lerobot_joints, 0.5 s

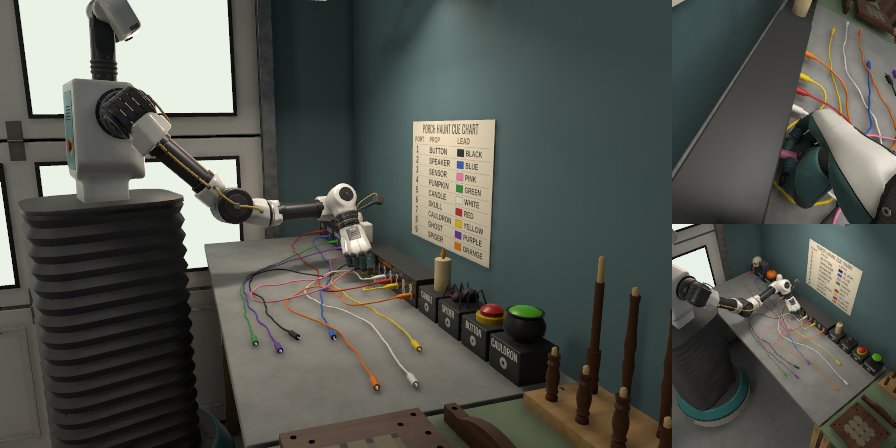R joints 40 8 51 -25 -89 116, 566 -402 14, 28 3 -96, -41 -90 -15, 0, tips 11 39 103, 18 57 108, 6 45 63, -10 42 56, -22 42 51. Torso joints 327. Base. Camera -269 -1491 419, 55 82 -19, 83 -56 -2
{"j1.pos": 40.5, "j2.pos": 7.7, "j3.pos": 51.3, "j4.pos": -25.0, "j5.pos": -88.6, "j6.pos": 116.0, "grip.pos": 0, "thumb_x.pos": 11.1, "thumb_y.pos": 38.9, "thumb_z.pos": 103.3, "index_x.pos": 18.5, "index_y.pos": 57.3, "index_z.pos": 107.5, "middle_x.pos": 6.4, "middle_y.pos": 45.4, "middle_z.pos": 62.6, "ring_x.pos": -10.1, "ring_y.pos": 42.4, "ring_z.pos": 56.0, "little_x.pos": -22.1, "little_y.pos": 42.1, "little_z.pos": 50.7, "t1.pos": 327.0, "forward.pos": 0.0, "left.pos": 0.0, "turn_left.pos": 0.0}

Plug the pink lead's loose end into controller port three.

{"j1.pos": 43.3, "j2.pos": 8.0, "j3.pos": 47.2, "j4.pos": -24.7, "j5.pos": -86.6, "j6.pos": 115.9, "grip.pos": 0, "thumb_x.pos": 20.7, "thumb_y.pos": 58.2, "thumb_z.pos": 90.6, "index_x.pos": 23.2, "index_y.pos": 34.3, "index_z.pos": 90.6, "middle_x.pos": 6.5, "middle_y.pos": 45.0, "middle_z.pos": 62.9, "ring_x.pos": -10.6, "ring_y.pos": 41.8, "ring_z.pos": 56.6, "little_x.pos": -21.7, "little_y.pos": 42.1, "little_z.pos": 50.6, "t1.pos": 327.1, "forward.pos": 0.2, "left.pos": 0.0, "turn_left.pos": 0.0}
